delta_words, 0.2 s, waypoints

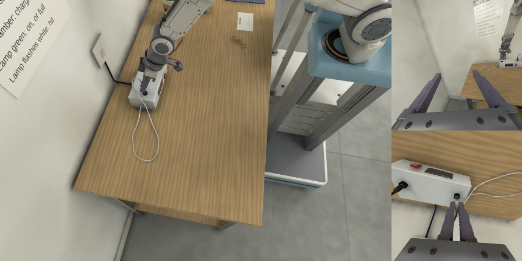R -180 698 518, -40 92 1, -3 0 -100, 9. L 481 464 154, -98 7 -19, -18 14 97, 80. Camera 799, 1 90 44, 100 -2 0

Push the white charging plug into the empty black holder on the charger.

R right 2 down 8 away 1 cw 1 close 9 L right 0
